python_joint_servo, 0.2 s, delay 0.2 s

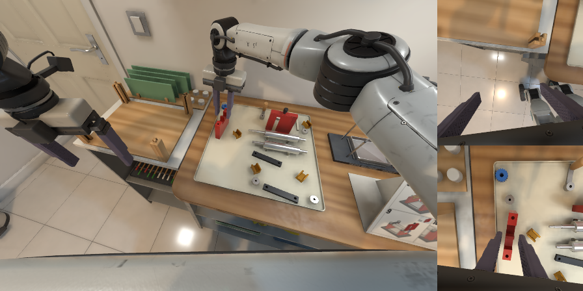R joints 96 -4 -107 36 -73 85 63, 602 -25 99, 0 0 -100, -40 -91 0, 36. L joints 98 70 -84 126 100 -99 57, 350 290 169, 0 0 -100, 0 -100 0, 128. Torso joints 391. Base. Camera 144 -1 492, 61 -1 -80, -2 -100 0
right.servo_j([1.667, -0.076, -1.859, 0.630, -1.276, 1.476, 1.096])
right.gripper.move(0.036)
left.servo_j([1.713, 1.228, -1.465, 2.200, 1.753, -1.734, 0.989])
left.gripper.move(0.128)
torso.move(0.391)
base.move(0.000, 0.000, 0.000)

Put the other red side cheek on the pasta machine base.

right.servo_j([1.588, -0.087, -1.882, 0.612, -1.304, 1.406, 1.090])
